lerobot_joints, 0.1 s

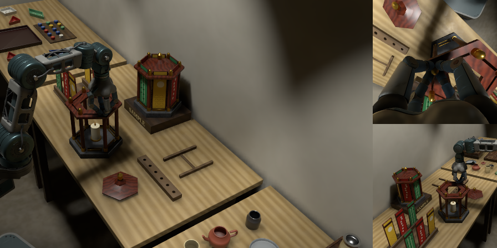R joints 54 -44 14 89 1 77 -72, 537 -204 247, 2 -1 -100, 48 88 0, 10, tips 0 -15 155, 15 0 157, 0 14 157, -14 0 156. Torso joints 576. Base. Camera -484 -1217 1269, 69 41 -60, 56 -82 8
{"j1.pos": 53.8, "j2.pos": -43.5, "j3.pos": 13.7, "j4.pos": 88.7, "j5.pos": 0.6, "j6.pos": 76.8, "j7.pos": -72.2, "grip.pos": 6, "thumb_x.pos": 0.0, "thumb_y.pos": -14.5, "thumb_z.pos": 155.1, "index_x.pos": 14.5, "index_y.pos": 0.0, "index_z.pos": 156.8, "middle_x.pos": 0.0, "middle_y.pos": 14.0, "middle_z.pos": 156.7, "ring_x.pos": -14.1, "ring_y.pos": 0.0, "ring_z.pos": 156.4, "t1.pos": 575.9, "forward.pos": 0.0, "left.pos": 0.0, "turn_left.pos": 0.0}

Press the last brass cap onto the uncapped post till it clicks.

{"j1.pos": 53.4, "j2.pos": -43.1, "j3.pos": 14.0, "j4.pos": 88.2, "j5.pos": 0.9, "j6.pos": 77.8, "j7.pos": -72.5, "grip.pos": 0, "thumb_x.pos": 0.0, "thumb_y.pos": 9.1, "thumb_z.pos": 139.9, "index_x.pos": -24.5, "index_y.pos": 0.0, "index_z.pos": 125.9, "middle_x.pos": 0.0, "middle_y.pos": -25.6, "middle_z.pos": 124.9, "ring_x.pos": 24.8, "ring_y.pos": 0.0, "ring_z.pos": 126.0, "t1.pos": 574.5, "forward.pos": 0.0, "left.pos": 0.0, "turn_left.pos": 0.0}
